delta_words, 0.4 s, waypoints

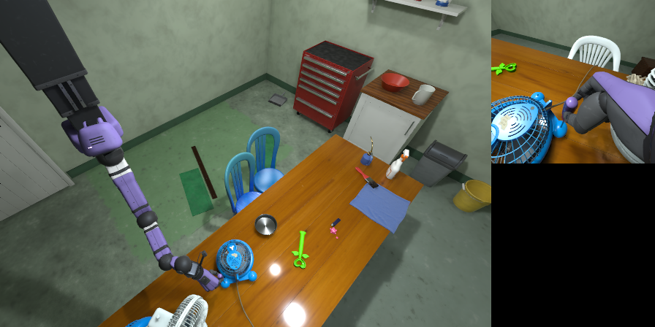R -137 1274 329, 33 88 35, 64 6 -76, 1, tips 16 31 121, 16 63 122, 7 32 70, -8 28 64, -17 31 56. Base. Camera 2238, 0 76 65, 100 0 0

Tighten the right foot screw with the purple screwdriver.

R left 4 down 10 away 5 tipaway 2 cw 22 tipleft 2 close 1t505537480i508460481m500499500r500500499l500500501 B500500500
